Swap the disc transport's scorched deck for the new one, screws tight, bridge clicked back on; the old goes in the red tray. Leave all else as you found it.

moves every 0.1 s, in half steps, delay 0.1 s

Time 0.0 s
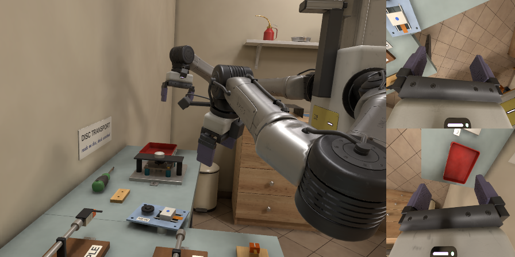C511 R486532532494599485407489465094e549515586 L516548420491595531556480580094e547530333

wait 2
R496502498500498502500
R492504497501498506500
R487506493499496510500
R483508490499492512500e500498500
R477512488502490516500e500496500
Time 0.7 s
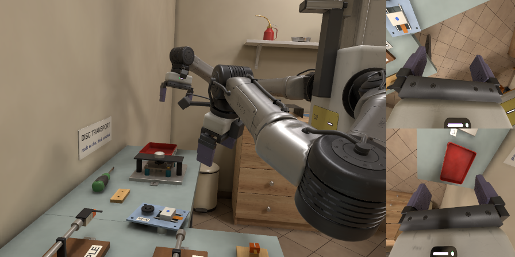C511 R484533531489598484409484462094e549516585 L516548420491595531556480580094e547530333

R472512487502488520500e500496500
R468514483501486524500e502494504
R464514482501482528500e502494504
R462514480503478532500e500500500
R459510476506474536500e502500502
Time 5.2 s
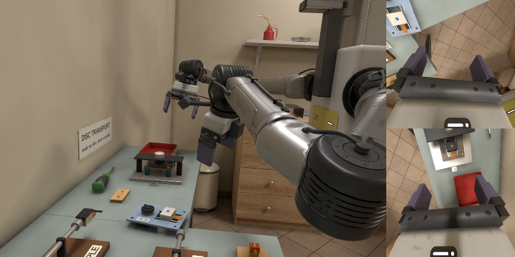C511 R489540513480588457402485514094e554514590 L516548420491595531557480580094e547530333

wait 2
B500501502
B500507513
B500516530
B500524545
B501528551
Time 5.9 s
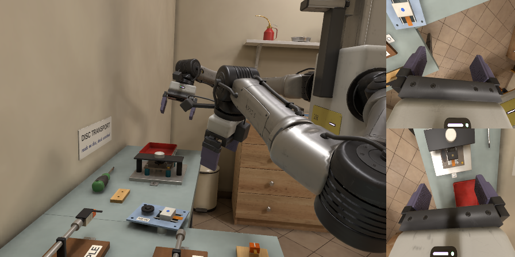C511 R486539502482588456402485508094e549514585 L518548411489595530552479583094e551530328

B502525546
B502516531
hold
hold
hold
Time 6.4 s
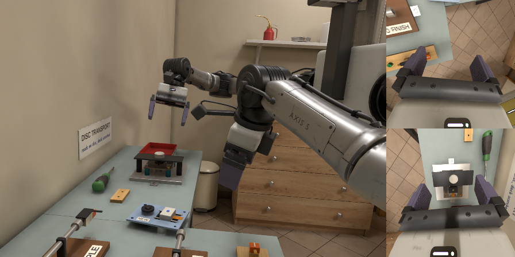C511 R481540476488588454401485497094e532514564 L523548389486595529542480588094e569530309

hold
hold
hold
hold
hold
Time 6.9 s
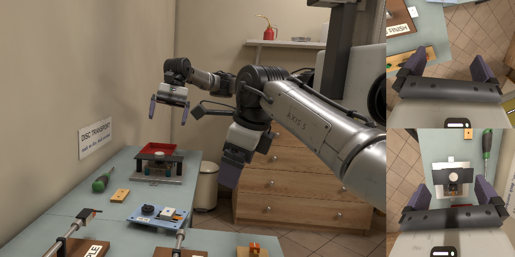C511 R481540477487588454401485497094e532514565 L523548390486595529542480588094e568530310

hold
hold
R490506495500500500461 L494494508504498498461
R477512491 L485488519510494497500
R457522481 L472480532520490493500
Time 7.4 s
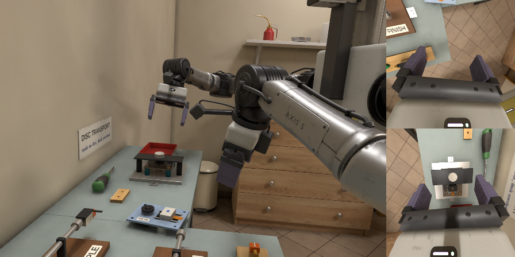C511 R480541477488588454401485497094e532514564 L522547392486594530541477588094e567530310

R442528472 L461472544527484492500
R428536466 L455464553533482488500
R422540465 L450460561537482486500
R418542465 L448458563537482484500
R420542465 L448458563537482482500
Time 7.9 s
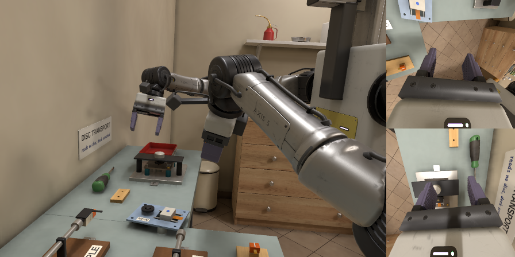C511 R463549469488588454401485497062e524518552 L511539405490584553525450583055e558534318

R422546465 L448458561537482482500
R424550467500500502500 L450460559537484480500
R432552470 L453462555533486480500
R441548475 L457466552529488482500
R457538483 L468474538523490487500
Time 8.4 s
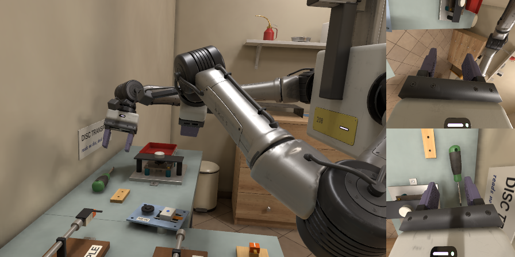C511 R443562461488588454401485497055e516523531 L498528420494565576502424565055e547538330

R473524490 L481482523514494493500
R486512495 L493492510508498496500
L498498504
hold
hold
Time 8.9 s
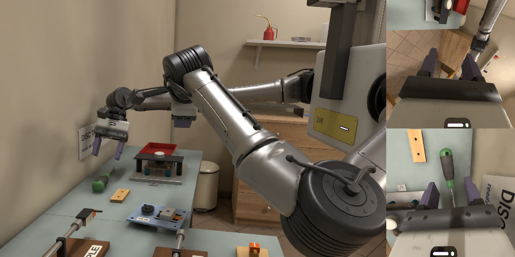C511 R438566459488588454401484497055e514525522 L494525425495557582496418557055e544540335

hold
R500512500502500500500
R498528500504500500500
R496550500506500500500
R496564500506502500500
R496564502506502500500
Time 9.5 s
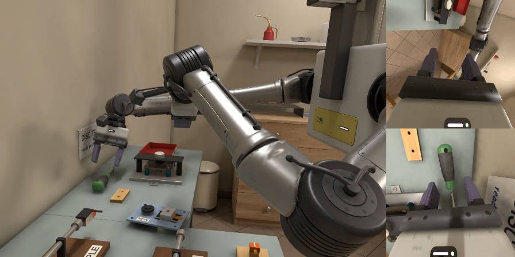C511 R437574459487589457401484497055e514527520 L494525425494557582496418557055e544540335

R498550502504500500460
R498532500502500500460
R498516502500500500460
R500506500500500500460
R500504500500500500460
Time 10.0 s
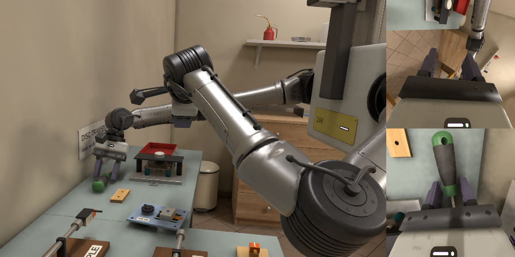C511 R437583459487590459401485497036e515531516 L494525425494557582496418557055e544540335

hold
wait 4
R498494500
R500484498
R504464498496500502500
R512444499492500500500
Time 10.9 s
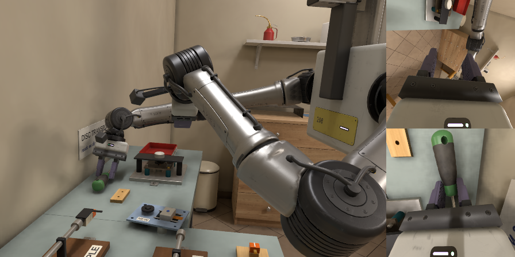C511 R437582459487590459401485497027e515531516 L494525425494557582496418557055e544540335

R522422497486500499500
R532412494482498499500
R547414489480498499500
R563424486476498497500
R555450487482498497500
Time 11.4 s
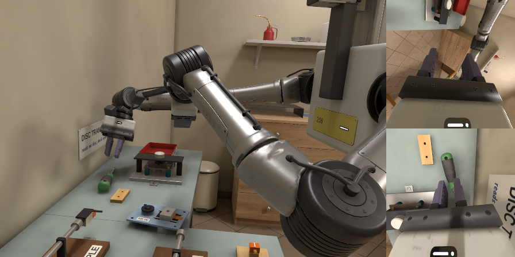C511 R444563457487584448401484498012e516526530 L494525425494557582496418557055e544540335

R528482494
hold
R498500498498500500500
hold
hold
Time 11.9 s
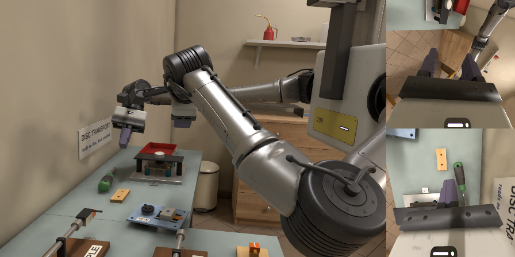C511 R451556455488580441401485499000e518526536 L494525425494557582496418557055e544540335

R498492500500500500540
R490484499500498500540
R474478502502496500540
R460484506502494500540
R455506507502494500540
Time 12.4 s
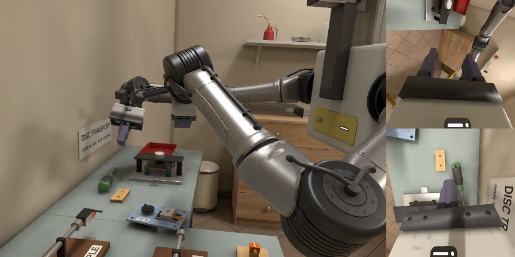C511 R449554456489580441401485497000e517524534 L494525425494557582496418557055e544540335

R458534506502494500540
R474558502502494502540
R488566501500494502500
R498558502500496500500
R500536500500498500500
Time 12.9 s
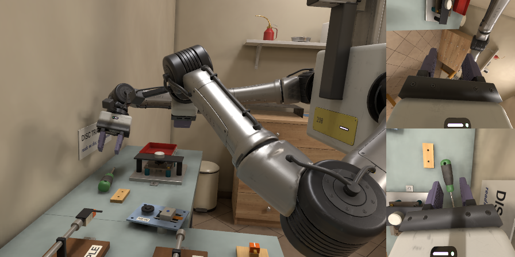C511 R440563457492581441402485491042e515527524 L494525425494557582496418557055e544540335

R500518500
hold
hold
hold
hold
R500516502502498500500
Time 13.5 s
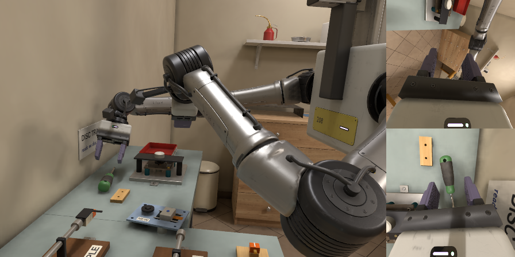C511 R440568457493581441402485491055e515529523 L494525425494557582496418557055e544540335

R500536502
R502556502
R502562502500498500460
R500548502500498500460
R500526500500500500460
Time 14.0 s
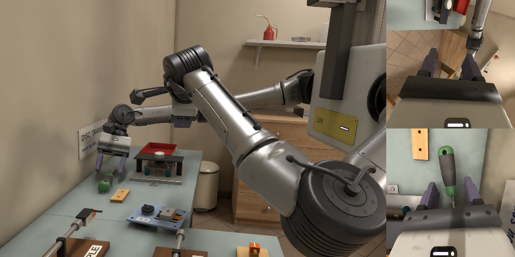C511 R440579458494581442402485489055e516534521 L494525425494557582496418557055e544540335

R498510500
R500504502500500500460
R500500500500500500460
hold
hold
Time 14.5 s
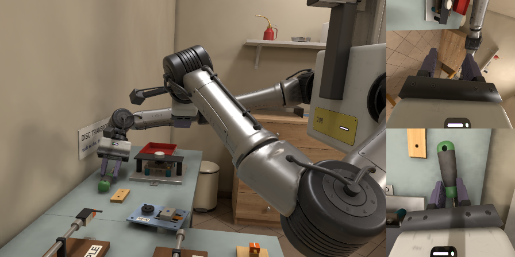C511 R440582458494581442402485489026e516535520 L494525425494557582496418557055e544540335

hold
hold
R500494500
R500484500
R504464500496500500500
R510446499492500500500
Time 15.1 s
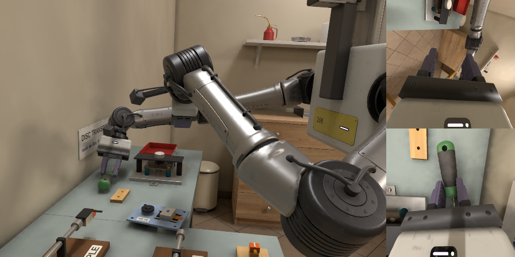C511 R441580457494581442402485489025e516535520 L494525425494557582496418557055e544540335

R520428497486502499500
R530416496482502499500
R543414492478500499500
R555420487476500499500
R571436480476502497500
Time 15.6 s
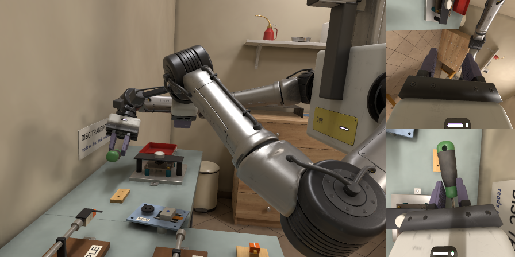C511 R448559456493572431402484492025e518532532 L494525425494557582496418557055e544540335

R584448477476502497500
R592458473476500497500
R594460473476500497500
R596462472476500499500
R594462473476500499500
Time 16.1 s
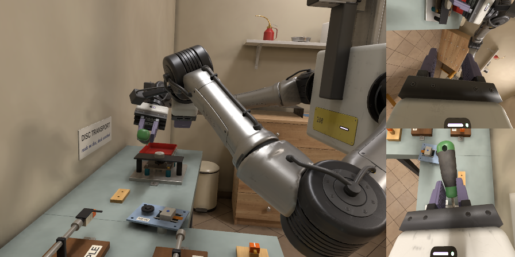C511 R471547450494556417401485497025e526535548 L494525425494557582496418557055e544540335

R590464475476500497500
R579468479478500497500
R557476483484500497500
R535484488490500499500
R516492493
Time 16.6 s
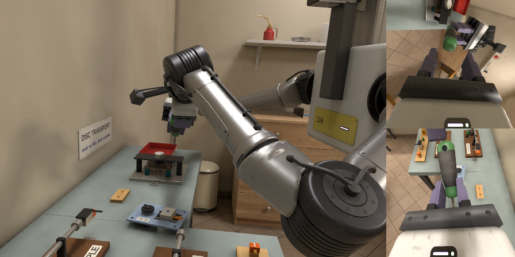C511 R491538444494540409401487500025e532539556 L494525425494557582496418557055e544540335

hold
hold
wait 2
R500500500 B500499499
B499495489
B498488474
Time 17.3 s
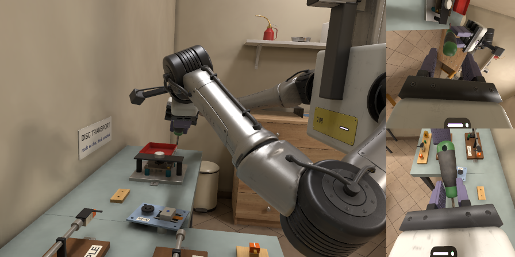C511 R492538444494539408401486501025e532540556 L494525425495557582496418557055e544540335

B497482462
B497481463
B499487477
hold
hold
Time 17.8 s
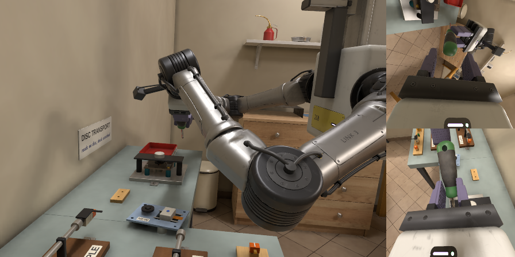C511 R493538467484540410402486511025e545540573 L493525448504557582502418557055e533540351

hold
hold
hold
hold
hold
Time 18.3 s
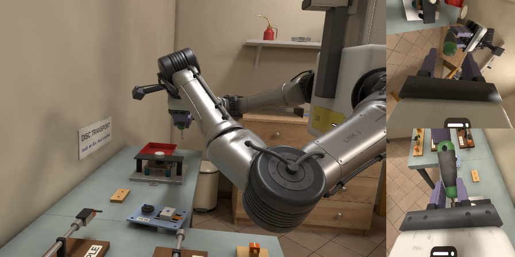C511 R493538465484539409402486511025e545540572 L493525446503557582502418557055e533540351

hold
hold
hold
L498508510
L499516522
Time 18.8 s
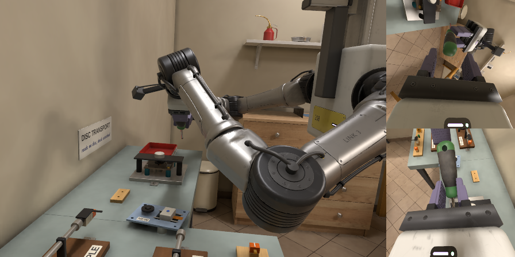C511 R493538465484539409402486511025e545540572 L493525446503557582502418557055e533540351

L498528538
L496536548
L498536546
L500528538500500500460
L499518524500500500460
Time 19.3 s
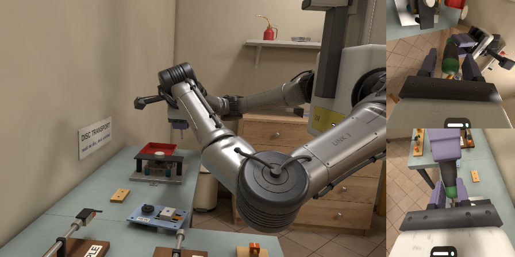C511 R493538465484539409402486511025e545540572 L492533456503557582502418557055e531544357

L499510514500500500460
hold
L500500502500500500460
L502500500500500500463
hold
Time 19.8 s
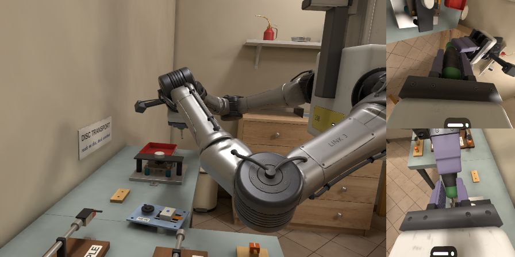C511 R493538465484539409402486511025e545540572 L492535459503557582502418557029e531545360

L500500500
hold
hold
hold
R500500500500500500530
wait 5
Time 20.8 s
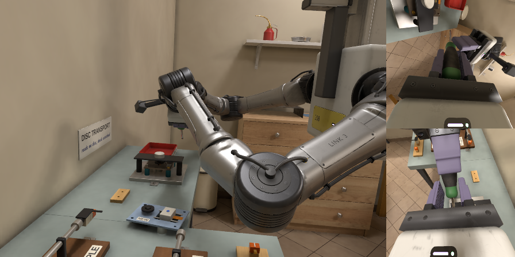C511 R493538465485539409402486511038e545540572 L492535459503557582502418557029e531545360

hold
hold
R500498506
R503492516
R504486534502502498500 L500496494498500500500
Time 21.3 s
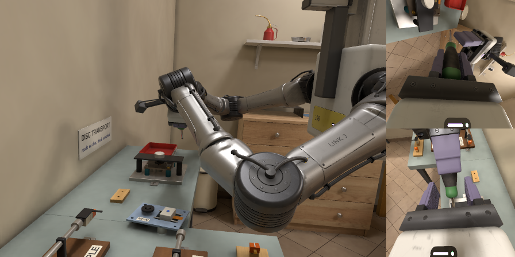C511 R493538465485539409402486511055e545540572 L492535459503557582502418557029e531545360

R500482550504502498500 L499490486494500502500
R489482557508504494500 L499480468486500505500
R474490551516510489500 L500470448478500507500
R458498542521514485500 L501466428470502509500
R447506532525518483500 L508468416466502512500
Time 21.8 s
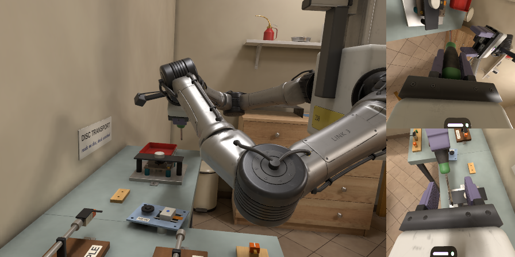C511 R491534477483546413402490514055e548534579 L492531452501565576504424565029e530540356

R445512527527522483500 L516474409464502512500
R447516520527524483500 L524482407464502512500
R454526506527524485495 L528486407464502510500
R465542484527524487500 L530488405462504510500
R478554463526524489500 L530488403462504510500e534456446
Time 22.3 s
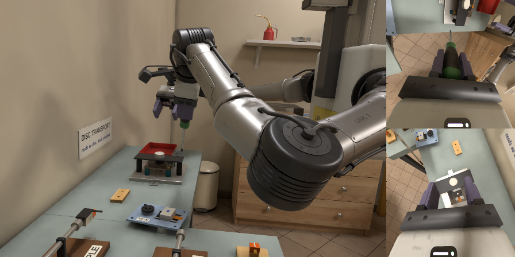C511 R478538483477568430405500532055e542525574 L497525429494585552512449585029e534526343

R488560451522524489500 L530488403464502510500e536456450
R494554454518522491500 L530486405464502508500e538456452
R496538466514514495500 L530486405462504508500e544446450
R497520482508508498500 L528486409464504508500e548442452
Re496502492 L526486415468504507500e554444454
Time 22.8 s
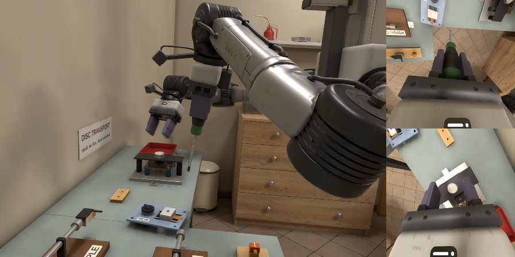C511 R474551473472581449413500549050e533525563 L505522403487597521518481597029e544514329

L521488431474502505500e546450464
L516492451480502505500e531468479
L507494474488500503500e517484487
L502498490
hold
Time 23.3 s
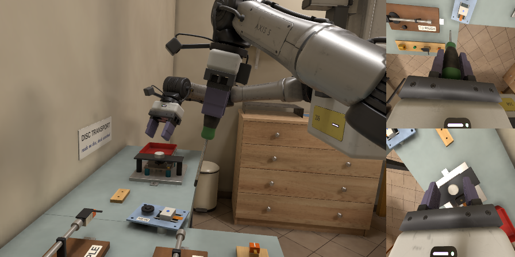C511 R474552472471582450414500550050e533525562 L509519387483598501520503598029e554504321

hold
hold
hold
R500518500
R502536500
R502556500502500500500
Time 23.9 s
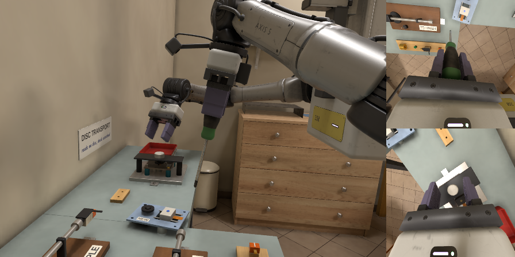C511 R474555472471582450414500550050e533525562 L509519387483599500520503598029e554504321

R502562498502500502460
R502548498500500500460
R502528500500500500460
R500510500
R500504500500500500460
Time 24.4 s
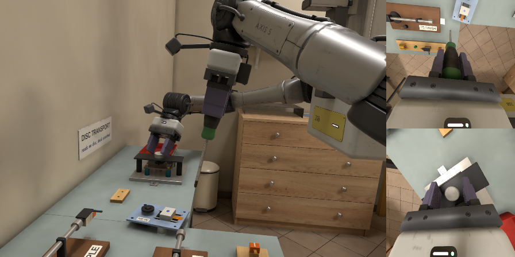C511 R474566472471582451414500550042e534532562 L509519387483599500520503598029e554504321

R500500500500500500463
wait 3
R500498500
R500494500
R500484500e498486502
R500474502e496480502
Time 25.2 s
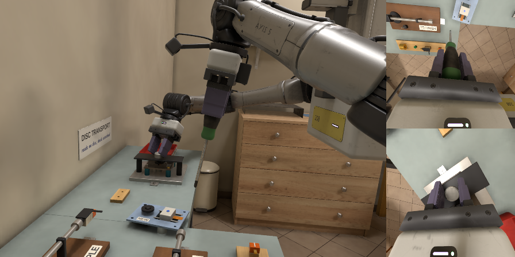C511 R474566472471582451414500550031e534532562 L509519387483599500520503598029e554504321

R504468510502506498500
R509464522502512496500
R518468545504522494500
R527478565506532492500
R534492581508542492500
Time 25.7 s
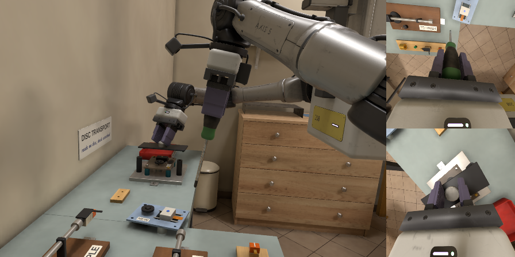C511 R477557479468584456420501560031e535526566 L509519387483599500520503598029e554504321

R538502588508548492500
R538506590508550492500
R538504592508550494500
R538504592506550498500
R538506592504550500500e556490554
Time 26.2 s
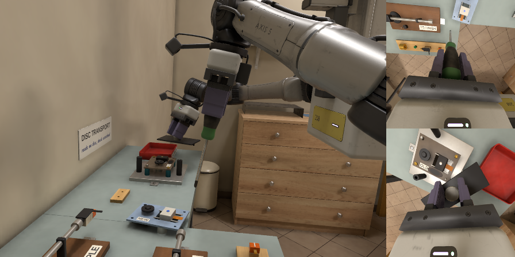C511 R487557502459588478454500589031e547524580 L509519387483599500520503598029e554504321

R536514588502550502500e556494548
R530522587502550506500e554500540
R524538581502550508500
R522548577500550510500
R517552569498546510500
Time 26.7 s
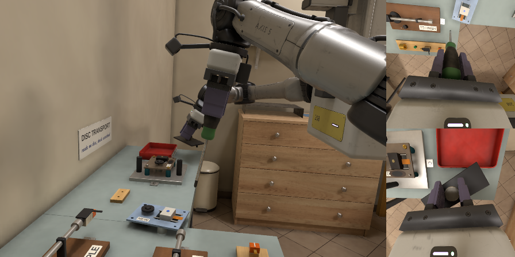C511 R495564525450586501498498600031e562524592 L509519387483599500520503598029e554504321

R513550561499540512500
R508540544500530510500
R505526528500518506500
R503512512500508502500
hold
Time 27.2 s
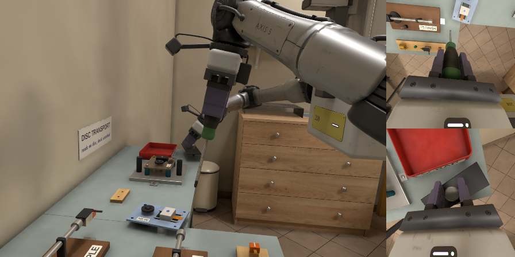C511 R498574537445582515526500597031e570528596 L509519387483599500520503598029e554504321

hold
R500498500500500500500
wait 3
R498508500 L497500514500502500500
R498516502 L489502531e477490517
R498522502500500502500 L479506557500504498500e456482536
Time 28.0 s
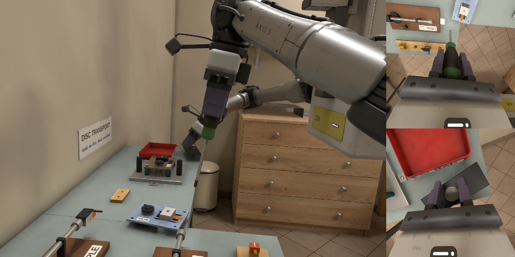C511 R498575537445582515526500596031e571528597 L509519388483599500520503598029e554504321

R500522502 L470508579500506496500e436482555
R500516500 L464510598500508496500e429476567
R498506500500500500519 L461508604500508496500e428472579
L461510608498508496500e428480587
R500502500 L461510608498508496500e430486597
